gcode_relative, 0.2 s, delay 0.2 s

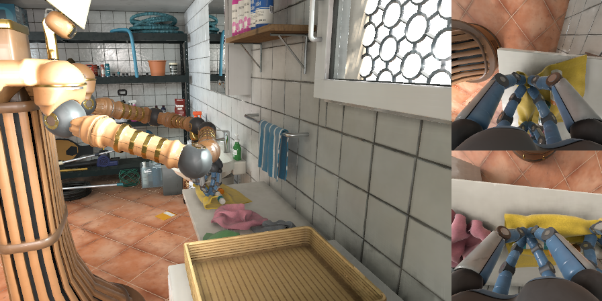R 606 -54 60, 0 0 -100, 68 73 0, 2, tips 0 -11 179, 9 0 178, -1 11 178, -13 3 180. L 598 106 58, 0 0 -100, 68 73 0, 10, tips 0 15 178, 15 1 178, 0 -14 177, -16 -1 177. Base. Camera 264 -1393 611, 29 92 -25, 95 -31 -1

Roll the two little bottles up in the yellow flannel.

T1 G91 G1 X-0.2 Y-0.1 Z-2.3 A0.0 B0.0 C0.0 S0.0
T2 G91 G1 X-0.8 Y0.9 Z-3.5 A0.0 B0.0 C0.0 S0.0
